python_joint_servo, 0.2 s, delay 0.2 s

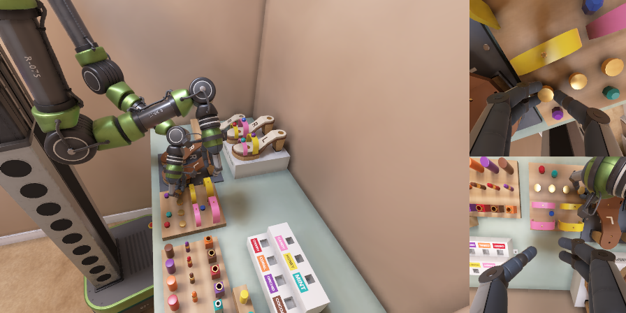R joints 3 -9 117 -41 -103 -101, 393 -308 1046, 0 0 -100, 5 100 0, 32, tips 0 -25 146, 12 24 146, -12 24 146. L joints -53 14 55 44 -66 85, 294 -179 842, 0 0 -100, -65 -76 0, 15, tips 0 16 144, 12 -16 146, -12 -17 146. Torso joints 835. Base. Camera 188 -795 1539, 39 66 -64, 88 -47 5
right.servo_j([0.050, -0.158, 2.040, -0.721, -1.806, -1.769])
right.gripper.move(0.032)
right.move_thumb(0.000, -0.025, 0.146)
right.move_index(0.012, 0.024, 0.146)
right.move_middle(-0.012, 0.024, 0.146)
left.servo_j([-0.925, 0.239, 0.965, 0.760, -1.157, 1.480])
left.gripper.move(0.015)
left.move_thumb(0.000, 0.016, 0.144)
left.move_index(0.012, -0.016, 0.146)
left.move_middle(-0.012, -0.017, 0.146)
torso.move(0.835)
base.move(0.000, 0.000, 0.000)

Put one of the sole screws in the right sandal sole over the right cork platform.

right.gripper.move(0.033)
right.move_thumb(0.000, -0.026, 0.145)
right.move_middle(-0.012, 0.025, 0.146)
left.servo_j([-0.885, 0.126, 1.253, 0.710, -1.280, 1.618])
left.gripper.move(0.000)
left.move_thumb(0.000, 0.004, 0.140)
left.move_index(0.012, -0.006, 0.143)
left.move_middle(-0.012, -0.006, 0.142)
